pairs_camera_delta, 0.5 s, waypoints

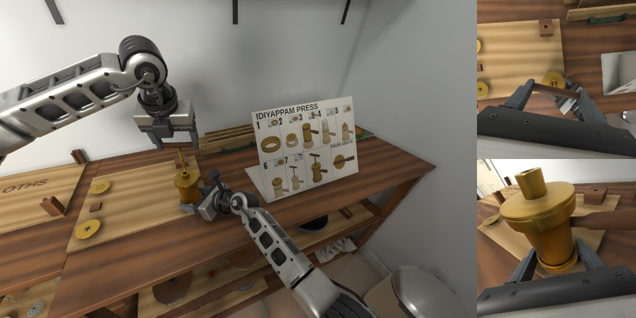R -152 128 578, -81 6 59, 47 -54 70, 69. L -155 -37 453, -2 55 83, 100 -3 5, 79. Base. Camera 480, 0 -80 -61

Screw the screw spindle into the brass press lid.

R: position x=+0 y=+0 z=+0 grip=-10 | L: position x=+0 y=+10 z=+7 grip=-10 | base forward=+0 left=+0 turn_left=+0.0
